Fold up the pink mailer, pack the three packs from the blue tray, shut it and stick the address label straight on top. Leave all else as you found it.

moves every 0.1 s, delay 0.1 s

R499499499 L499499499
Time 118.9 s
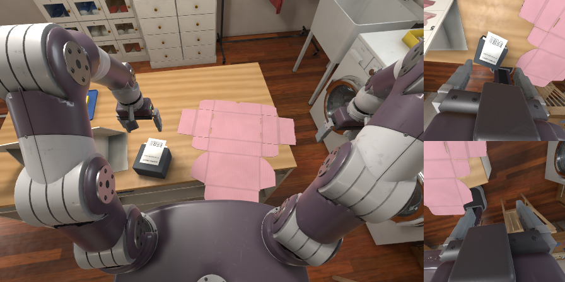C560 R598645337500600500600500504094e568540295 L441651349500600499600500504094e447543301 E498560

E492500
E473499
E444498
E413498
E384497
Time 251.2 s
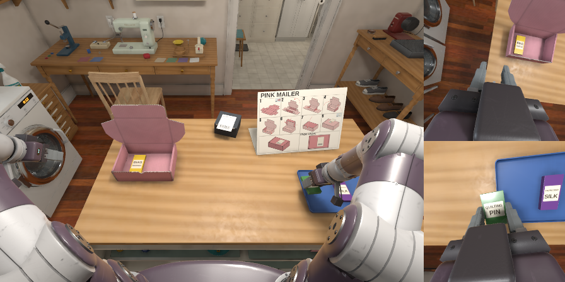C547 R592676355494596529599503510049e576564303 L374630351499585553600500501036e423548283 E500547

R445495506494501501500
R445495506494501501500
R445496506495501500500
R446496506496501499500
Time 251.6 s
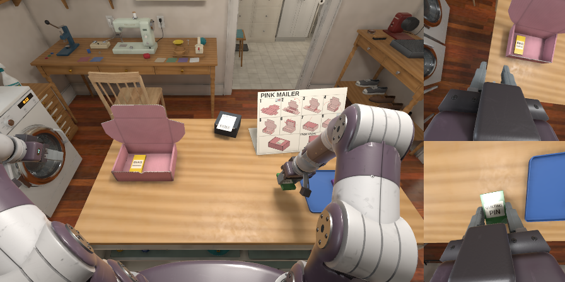C547 R569674358494598521600504508049e563560308 L374630351499585553600500501036e423548283 E500547

R446495506497500498500
R445495506499500498500
R445495506501501498500
R445496506503501498500
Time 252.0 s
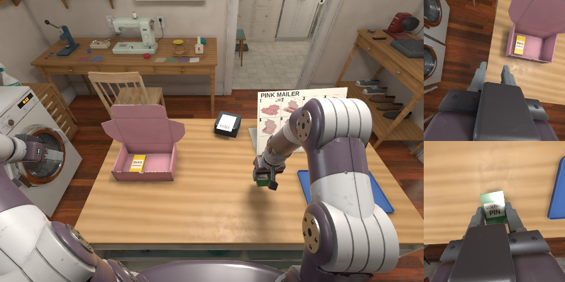C547 R542672361499598518600500507049e545558311 L374630351500585553600500501036e423548283 E500547

R446495506504501498500
R445495506505501499500
R445495506505501500500
R446496506506500501500
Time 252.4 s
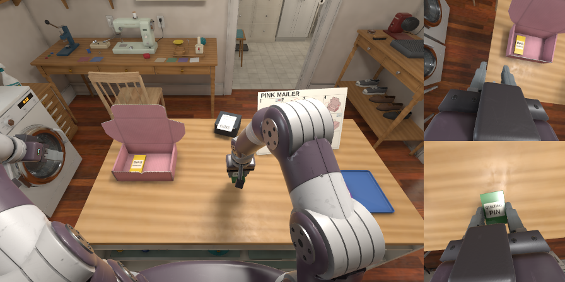C547 R519671364502597524600496505049e531559310 L374630351500585553600500501036e423548283 E500547

R446496506506500502500
R446496508506501502500
R447496511505501503500
R448497517504501503500
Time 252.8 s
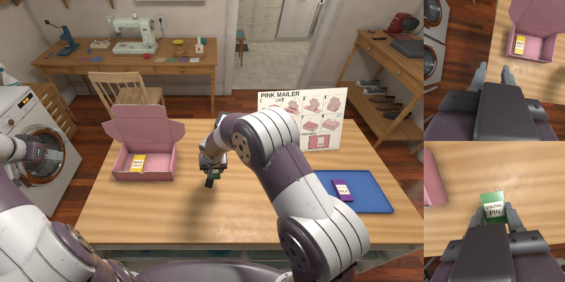C547 R498670367502595531600497504049e522562309 L374630351500585553600500501036e423548283 E500547

R450498522503501502500
R453499527502501502500
R456499531
R457500534501501501500
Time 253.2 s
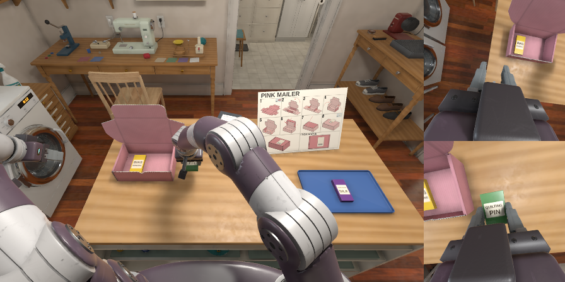C547 R477669378500594533600499502049e511571312 L374630351500585553600500501036e424548283 E500547

R461500532
R476500520
R492499506502500501500
R500498500
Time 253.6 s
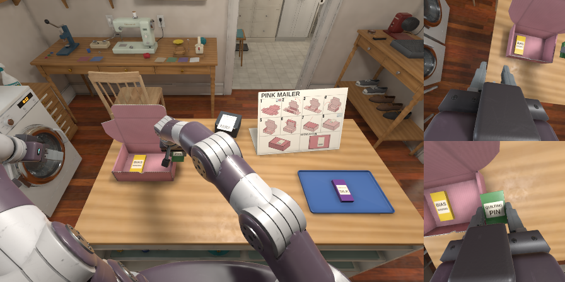C547 R464670388500594533600499501049e503587318 L375630351500585553600500501036e424548282 E500547

hold
B500501500
B500509500
B501522500
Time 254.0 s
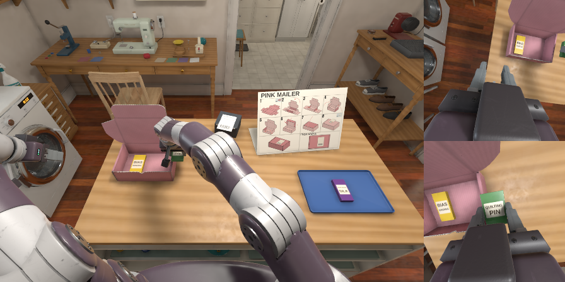C547 R464670389500594534600500501049e502587319 L374630351500585553600500501036e423548283 E500547

B502536500
B503545500
B503545501
B502539501
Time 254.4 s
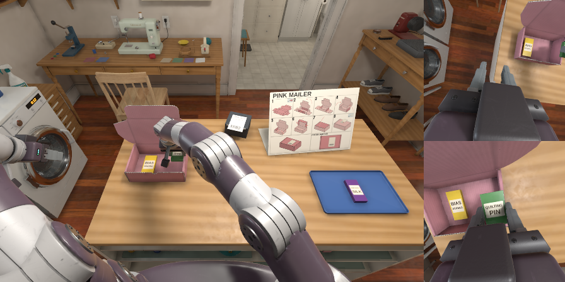C547 R464670389500594534600499501049e504587318 L375630351500585553600500501036e425548283 E500547

B501527500
B501512500
hold
hold
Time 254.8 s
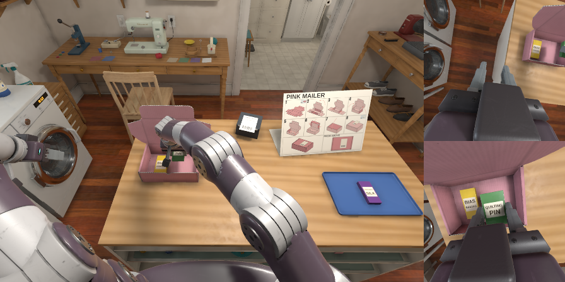C547 R465670389500594534600500501049e504586319 L376629351500585553600500501036e425547282 E500547

hold
hold
hold
hold
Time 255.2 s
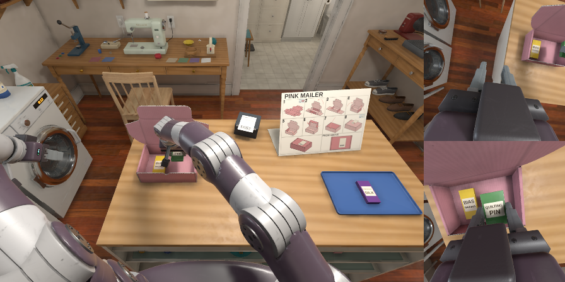C547 R464670389500594534600500501049e503587318 L374630351500585553600500501036e424548283 E500547

hold
hold
hold
R501519502
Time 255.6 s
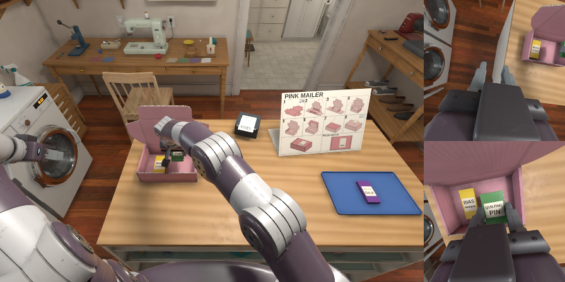C547 R464670389500594534600500501049e502587318 L375630351500585553600500501036e423548283 E500547

R502540504
R502550505
R502547504
R502537503
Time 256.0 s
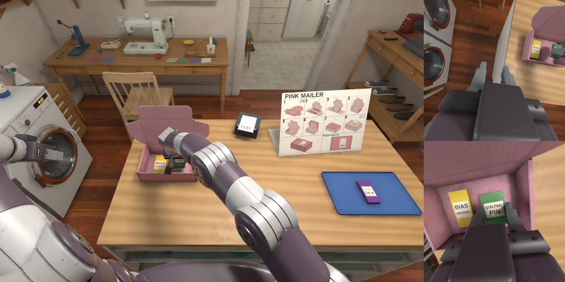C547 R464687390500594534600499501049e501598321 L375630351500585553600500501036e424548282 E500547

R501524501
R501511500
R501503499501500501514
hold
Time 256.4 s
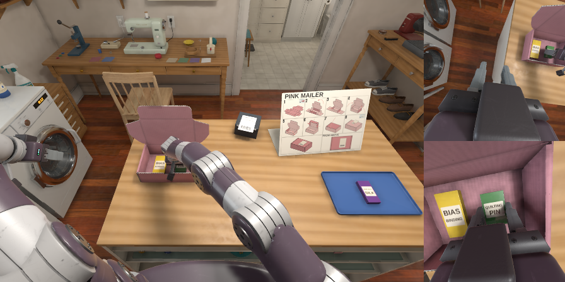C547 R464696391500594534600500501049e501608323 L375630351500585553600500501036e424548283 E500547

R501500499500500500500
hold
hold
hold
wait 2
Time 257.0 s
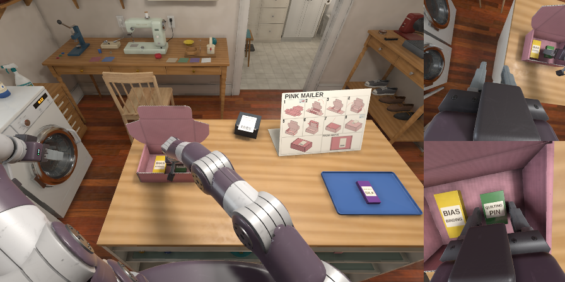C547 R464696391500594534600500501063e501608323 L375630351500585553600500501036e424548283 E500547

R502499499
hold
hold
hold
R501476496
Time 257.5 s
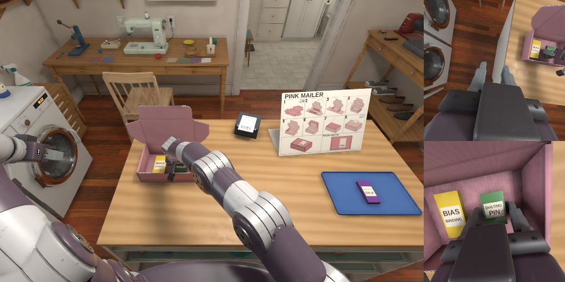C547 R465696391500594534600500501063e501608323 L375630351500585553600500501036e424548283 E500547

R502453494
R505445492
R512449489
R528466484
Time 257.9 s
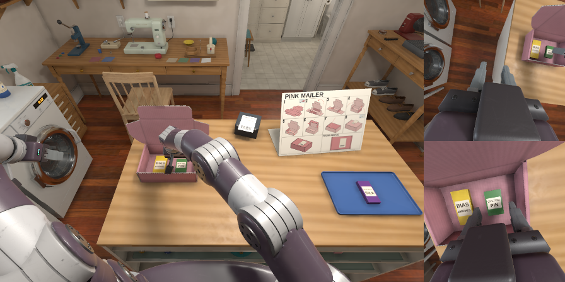C547 R467676388499594535600501501063e504588319 L375630351500585553600500501036e424548283 E500547

R543483480
R549492477
R551494477
R551496477499501499500
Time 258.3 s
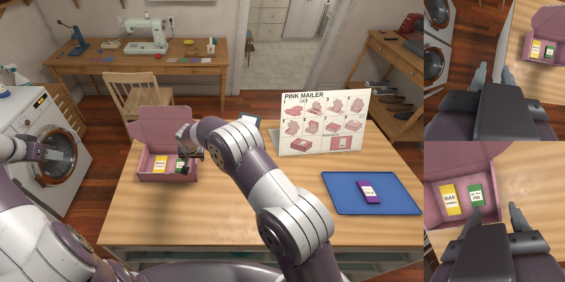C547 R483671381499594535600501501063e511575315 L375630351500585553600500501036e423548283 E500547

R551496477
R552496477497501498500
R552497478495500498505
R553498481494500498500
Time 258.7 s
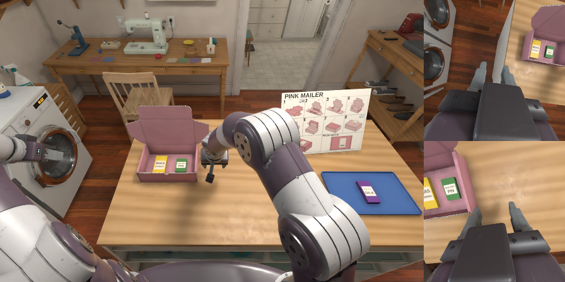C547 R508669371500595532600499501067e526562310 L374630351500585553600500501036e423548283 E500547

R554499484494501498500
R555500486494501499500
R556500489494500500500
R555500491495500501500
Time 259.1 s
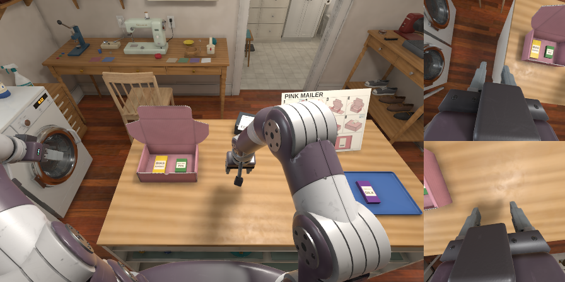C547 R531669365501597524600499501068e538558310 L374630351500585553600500501036e423548283 E500547

R555501492496501501500
R556501493498501501500
R556501492500500502500
R556501492500500502500
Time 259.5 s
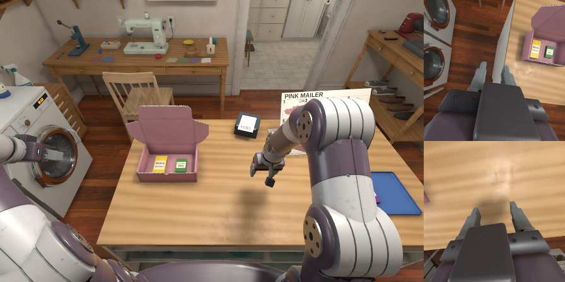C547 R551670362499598521600501500068e548557310 L374630351500585553600500501036e423548283 E500547

R557501493501501502500
R557502493503501501500
R556501493505501500500
R556501492505501499500
